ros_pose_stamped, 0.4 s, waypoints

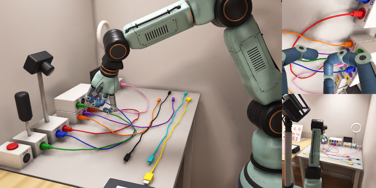R 552 118 102, 38 -18 -91, 81 -40 42, 13, tips 0 -29 133, 7 2 135, -6 2 134. Base. Camera 149 843 446, 30 -89 -35, -95 -32 -2
pose: {position: {x: 0.5521, y: 0.1176, z: 0.1023}, orientation: {x: 0.829, y: 0.516, z: 0.115, w: 0.182}}
gripper: {position: 0.0127}
thumb: {thumb_x: 0.0000, thumb_y: -0.0292, thumb_z: 0.1326}
index: {index_x: 0.0067, index_y: 0.0021, index_z: 0.1345}
middle: {middle_x: -0.0064, middle_y: 0.0024, middle_z: 0.1343}
base: {forward: 0.0000, left: 0.0000, turn_left: 0.000}

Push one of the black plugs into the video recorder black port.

pose: {position: {x: 0.5255, y: 0.0205, z: 0.1097}, orientation: {x: 0.879, y: 0.418, z: 0.097, w: 0.208}}
gripper: {position: 0.0048}
thumb: {thumb_x: 0.0000, thumb_y: -0.0291, thumb_z: 0.1319}
index: {index_x: 0.0037, index_y: 0.0021, index_z: 0.1325}
middle: {middle_x: -0.0034, middle_y: 0.0024, middle_z: 0.1323}
